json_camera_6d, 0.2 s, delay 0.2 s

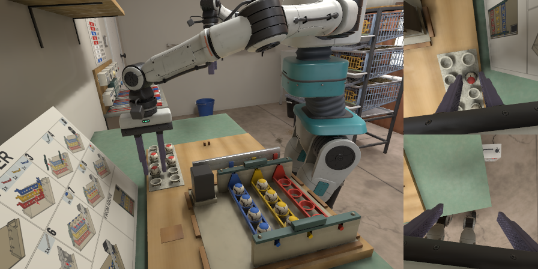R 50 -292 1057, 7 92 39, 13 -40 91, 128. L -134 96 675, 8 92 39, -97 15 -17, 39. Base. Camera 396, -7 -92 -39
{"right": {"position": [0.050, -0.292, 1.057], "rotation": [-0.988, 0.013, 0.152, 0.134, -0.398, 0.907], "gripper": 0.128}, "left": {"position": [-0.134, 0.096, 0.675], "rotation": [0.214, 0.370, -0.904, -0.974, 0.152, -0.169], "gripper": 0.039}, "base": [0.000, 0.000, 0.000]}

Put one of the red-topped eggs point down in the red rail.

{"right": {"position": [0.050, -0.292, 1.057], "rotation": [-0.988, 0.013, 0.152, 0.134, -0.398, 0.907], "gripper": 0.128}, "left": {"position": [-0.134, 0.096, 0.675], "rotation": [0.214, 0.370, -0.904, -0.974, 0.151, -0.169], "gripper": 0.022}, "base": [0.000, 0.000, 0.000]}
